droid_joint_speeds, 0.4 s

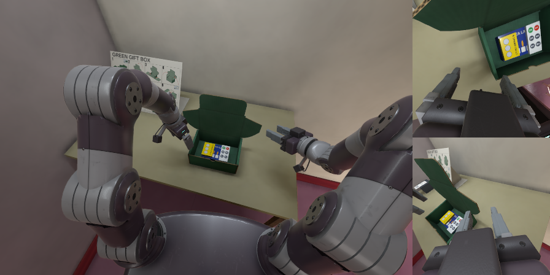R joints 32 8 28 124 -76 -59 25, 458 -216 205, 75 51 -41, 54 -84 -6, 44. L joints -1 14 20 107 14 33 -49, 439 152 130, 11 -13 -98, -63 -78 3, 94. Torso joints 650. Base. Head 6 53. Camera 16 7 718, 60 6 -80, 10 -100 0

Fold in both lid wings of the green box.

[0.10, 0.44, -0.18, -0.52, -0.76, -0.44, 0.19, 0.53, 0.27, 0.05, -0.06, -0.07, -0.20, 0.05, 0.61, 0.00, 0.000, 0.000, 0.000, 0.000, 0.00, 0.00]
